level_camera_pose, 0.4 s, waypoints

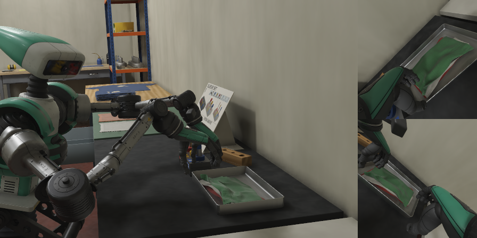R 46 381 1245, 15 99 5, 94 -16 30, 70, tips 15 4 124, 21 89 125, 4 89 125, -13 90 122, -27 91 108. L 67 436 1478, -23 97 -2, -97 -23 -6, 52, tips 15 -13 125, 21 -81 126, 4 -80 125, -13 -80 122, -28 -82 110. Base. Camera 526, -1 19 98, 100 5 0
R511595561515599505594484530070t500500500i500500500m500500500r500500500l500500500 L517609620477597498403477494052t500500500i500500500m500500500r500500500l500500500 B500500500

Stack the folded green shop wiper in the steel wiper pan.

R505591557514599504594485531070m500501500 L516611620452588495412452495052
